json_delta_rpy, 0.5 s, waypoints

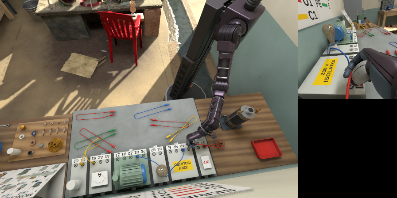R 350 -652 108, 47 -58 -66, -77 -63 0, 0, tips 11 49 83, 20 21 77, 5 38 53, -8 36 47, -19 35 43. Base. Camera 250 -949 1026, -31 34 -89, 69 72 3

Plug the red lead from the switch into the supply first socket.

{"arm": {"position": {"x": -17.3, "y": 13.7, "z": 22.1}, "thumb": {"thumb_x": 7.2, "thumb_y": 8.8, "thumb_z": -9.0}, "index": {"index_x": -0.2, "index_y": 0.0, "index_z": 0.3}, "middle": {"middle_x": 0.0, "middle_y": -0.4, "middle_z": 0.3}, "ring": {"ring_x": 0.0, "ring_y": 0.1, "ring_z": 0.0}, "little": {"little_x": 0.0, "little_y": -0.8, "little_z": 0.8}}, "base": {"forward": -0.3, "left": 0.2, "turn_left": 0.0}}
